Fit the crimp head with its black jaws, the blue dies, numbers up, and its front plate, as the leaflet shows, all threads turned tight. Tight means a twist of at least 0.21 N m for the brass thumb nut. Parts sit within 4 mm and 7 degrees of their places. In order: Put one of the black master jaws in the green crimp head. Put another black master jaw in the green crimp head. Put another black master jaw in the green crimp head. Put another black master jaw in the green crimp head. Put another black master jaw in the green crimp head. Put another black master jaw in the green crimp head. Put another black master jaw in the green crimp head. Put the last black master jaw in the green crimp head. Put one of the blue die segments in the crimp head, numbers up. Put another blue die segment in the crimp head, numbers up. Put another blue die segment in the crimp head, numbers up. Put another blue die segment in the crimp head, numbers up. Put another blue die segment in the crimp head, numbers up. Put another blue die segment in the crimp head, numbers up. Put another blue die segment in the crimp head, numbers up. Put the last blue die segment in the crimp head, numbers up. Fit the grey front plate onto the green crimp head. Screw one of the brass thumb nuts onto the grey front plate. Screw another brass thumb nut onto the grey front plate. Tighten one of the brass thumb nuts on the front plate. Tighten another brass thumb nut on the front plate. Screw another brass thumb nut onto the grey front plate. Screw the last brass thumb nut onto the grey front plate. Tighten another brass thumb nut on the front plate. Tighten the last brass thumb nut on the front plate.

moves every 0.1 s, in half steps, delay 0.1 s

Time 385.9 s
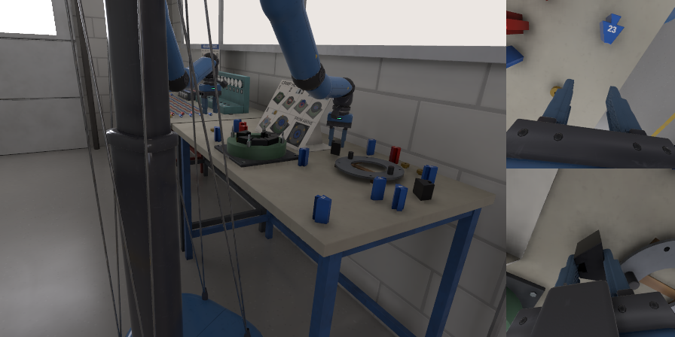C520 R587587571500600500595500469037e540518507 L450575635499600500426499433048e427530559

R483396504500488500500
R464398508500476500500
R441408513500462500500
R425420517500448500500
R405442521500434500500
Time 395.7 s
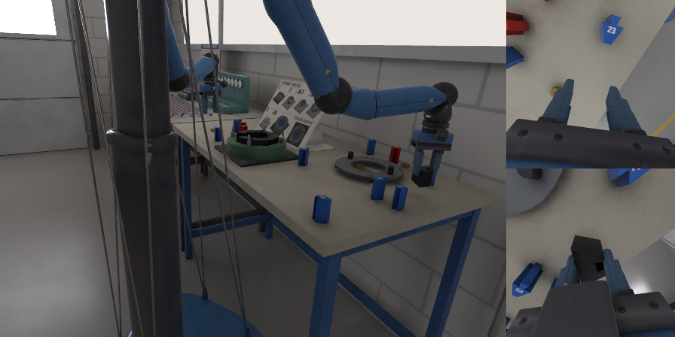C520 R628581482500600500600500492037e548530467 L450575634499600500426499433048e427530559

R408446561500496500500
R400458567500496500500
R393470569501496498500
R392478568503496497500
R392486568504496495500
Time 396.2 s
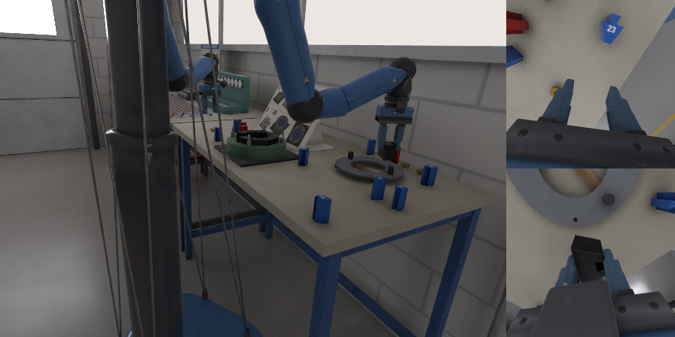C520 R601570499502600500600498496037e528537469 L450575634499600500426499433048e427530559

R392492568505496497500
R393496569504496498500
R395500570503496500500
R396502569503496503500
R396502569502496504500
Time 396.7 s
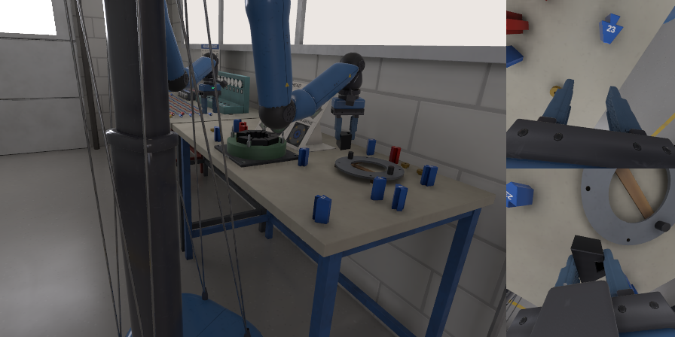C520 R572569518505600504600495499037e513540466 L449575634499600500426499433048e427530559

R396502569502496504500
R396500569502496504500
R394502567500496503500
R396502569499496504500
R395502570499496504500
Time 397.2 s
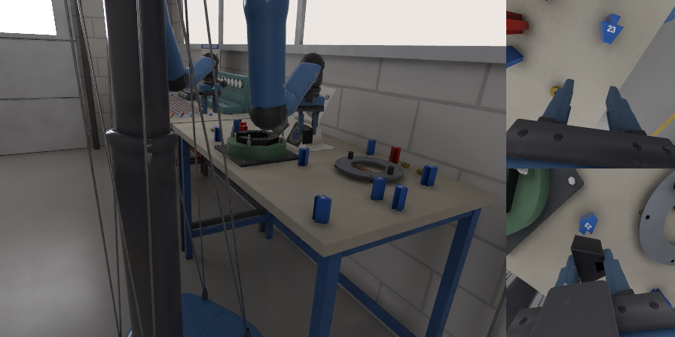C520 R543571537502600504600498503037e510540468 L450575634499600500426499433048e427530559

R393500572497496503500
R396500572496494502500
R396500572496494502500
R393500572497496503500
R396498569
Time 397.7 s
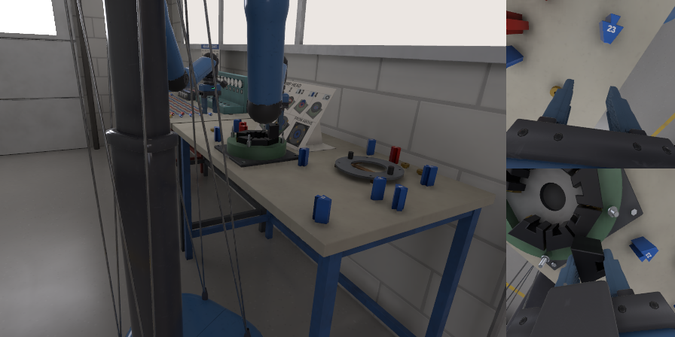C520 R515572556501600500600499507037e507538482 L450575634499600500426499433048e427530559

R404498562502496501500
R412498556
R431498543
R453496530502498501500
R476496516
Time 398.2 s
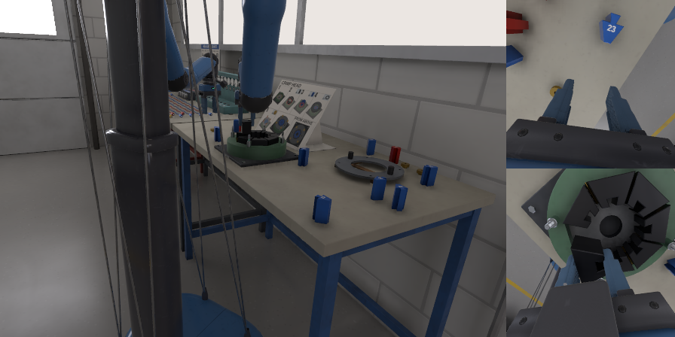C520 R492573571500600500600500509037e501533494 L449575634500600500426499433048e427530559

hold
hold
R498494499
R498496499
R498500499
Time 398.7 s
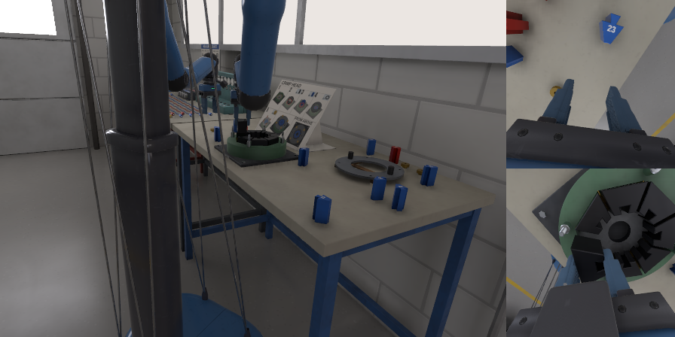C520 R490573572500600500600500510037e500533495 L450575634499600500426499433048e427530559

R498508499
R498514499
R500520497
R500522497
R500522497
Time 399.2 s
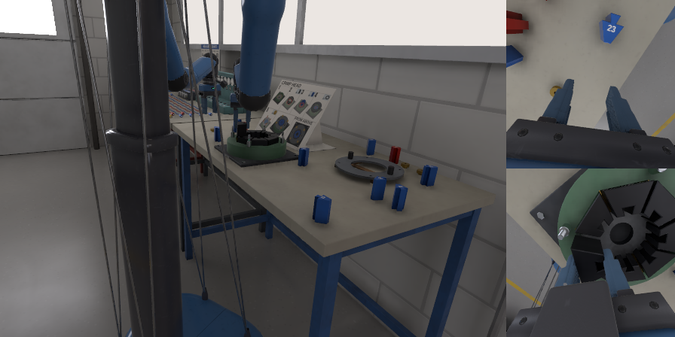C520 R490578572500600500600500510037e500533494 L449575634500600500426499433048e427530559

R498518499
R500512500
R500504500
hold
hold
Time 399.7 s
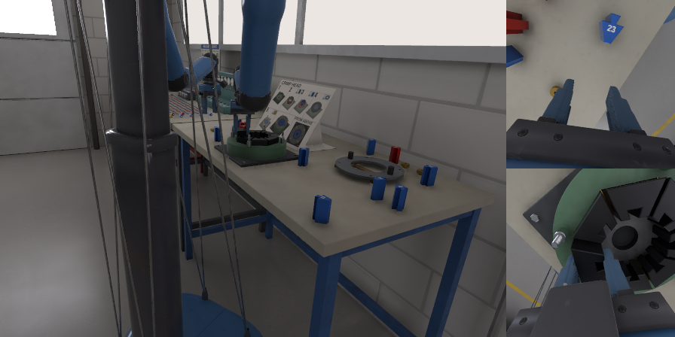C520 R490583572500600500600500510037e500534493 L449575634500600500426499433048e427530559

hold
hold
R498494499
hold
R498494499
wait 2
R498508499
R498522499
R500522497
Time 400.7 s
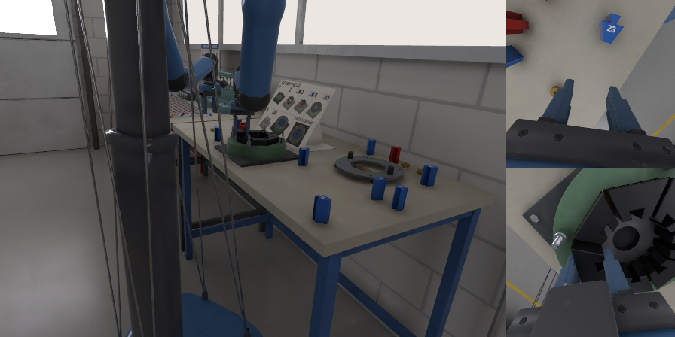C520 R490586572500600500600500510037e500534493 L449575634500600500426499433048e427530559

R500516497500500500511
R501508498
hold
hold
R500496497
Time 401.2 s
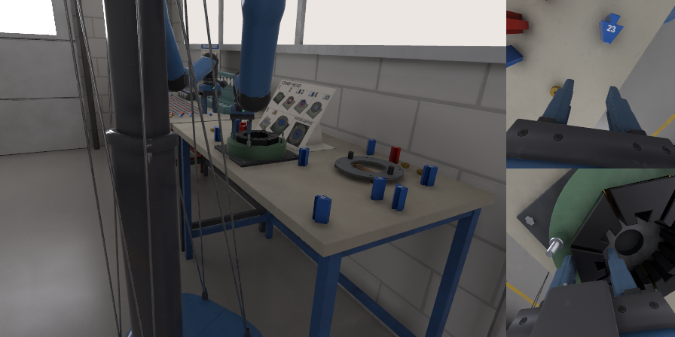C520 R490588572500600501600500510048e500534493 L449575634500600500426499433048e427530559

R498482499
R503464497 L503500497500500500494
R517456486500504500500 L510506482500502500500
R535458469498510499494 L520512464
R554466449498516499500 L532516448500504500500
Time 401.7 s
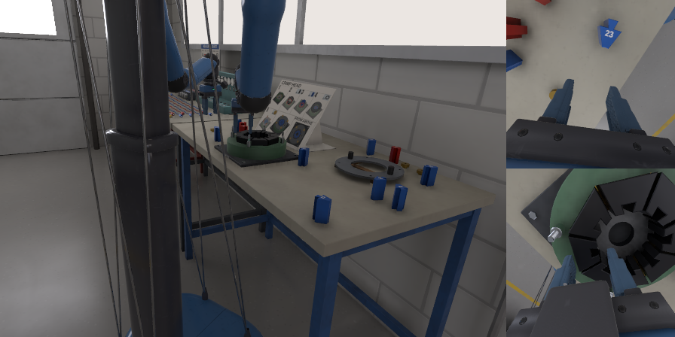C520 R493579569500600500600500506048e502535490 L452576631500600500425499433044e428531556

R572472435500520500500 L539520436500506500500
R585478426499524502500 L542522433500506500500
R592484418500528500500 L539522436500506500500
R596490416501528498500 L533520447500504500500
R596494416501528498500 L525516458500504500500
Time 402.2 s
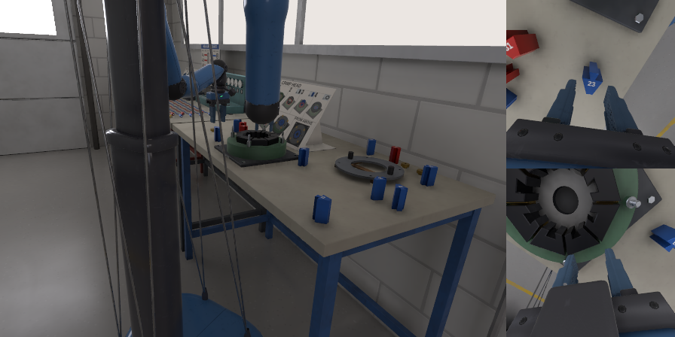C520 R517573548499600502599501483042e507540472 L462582614499600500422499438042e428536543

R596498416498528499500 L514508478
R594504415498528499500 L504502493
R596508416498528499500 L500500500498500499500
R597510415496528499500
R597512415496528499500
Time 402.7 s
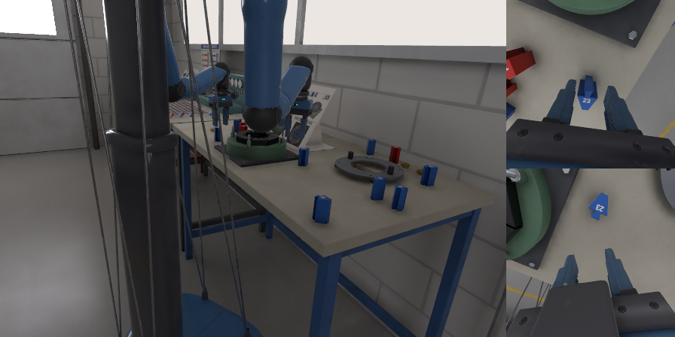C520 R543574525499600501591501458042e506541459 L464583611500600500421499438042e428537541

R597514415498528499500 L500498500
R597516415498528499500
R596516416497528497500
R599516416497528497500
R599518416498530499500
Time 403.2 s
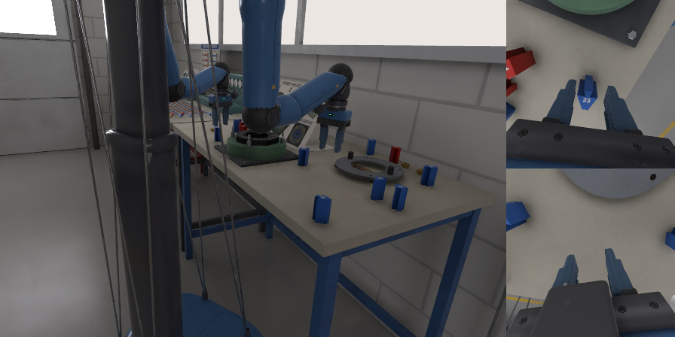C520 R570578502499600501576501435042e507541459 L464583611500600500421499438042e428537541

R597518415498530499500
R597516415498528499500
R589514421498524499500
R579512430497522497500
R563510446497518497500
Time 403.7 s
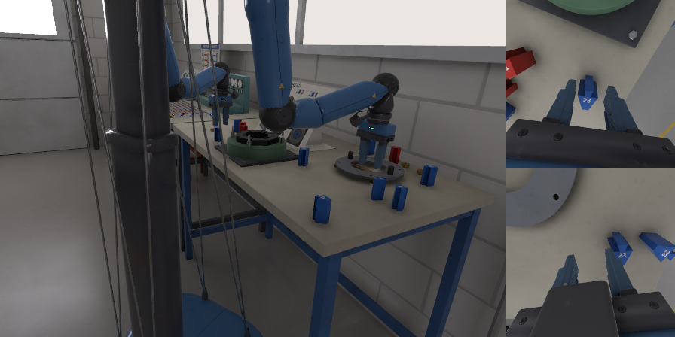C520 R595582481499600501558501418042e519540461 L464583611500600500421499438042e428537541

R545506463498514499500
R525504480
hold
hold
hold
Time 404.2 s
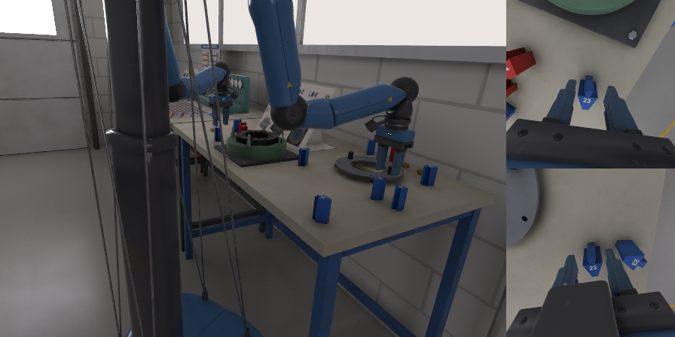C520 R601583475500600500552500415042e524539461 L464583611500600500421499438042e428537541

hold
hold
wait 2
R500500500 L499514502
L499530502
L499532502
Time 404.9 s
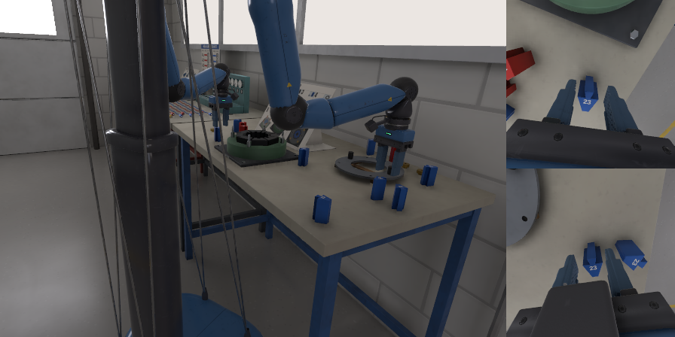C520 R601583475500600500552500415042e524539461 L464587611499600500421499438042e428537541

L499526502500500500465
L499516502
R500500500
hold
hold
